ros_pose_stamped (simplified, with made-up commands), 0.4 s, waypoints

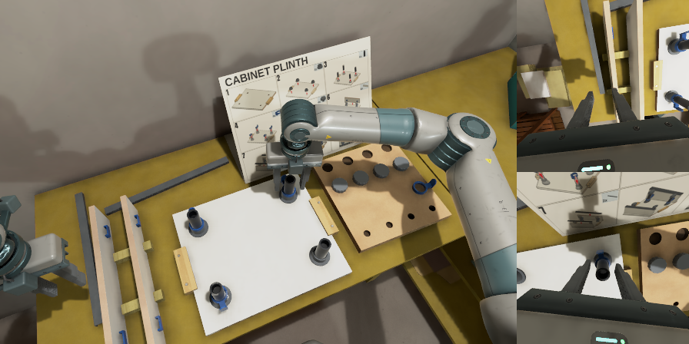R 620 -120 74, 0 0 -100, -32 -95 0, 58. L 533 423 168, 0 0 -100, 0 -100 0, 44. Base. Camera 245 114 817, 50 -19 -84, -37 -93 -1
right_pose: {position: {x: 0.6198, y: -0.1199, z: 0.0736}, orientation: {x: 0.986, y: -0.164, z: 0.001, w: 0.001}}
right_gripper: {position: 0.0583}
left_pose: {position: {x: 0.5327, y: 0.4229, z: 0.1682}, orientation: {x: 1.000, y: 0.001, z: 0.001, w: 0.000}}
left_gripper: {position: 0.0442}
base: {forward: 0.0000, left: 0.0000, turn_left: 0.000}

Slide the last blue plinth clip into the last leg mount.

right_pose: {position: {x: 0.6117, y: -0.1396, z: 0.1318}, orientation: {x: 0.981, y: -0.195, z: 0.002, w: 0.001}}
left_pose: {position: {x: 0.5319, y: 0.4230, z: 0.1681}, orientation: {x: 1.000, y: 0.001, z: 0.001, w: 0.000}}
base: {forward: -0.0003, left: -0.0001, turn_left: 0.000}
